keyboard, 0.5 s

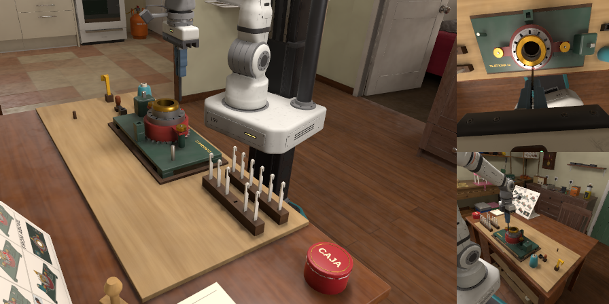R -110 312 970, 1 100 0, -56 0 83, 3. Camera 527, 3 49 87, 100 -5 0

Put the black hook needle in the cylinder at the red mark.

> f14 w1 x3
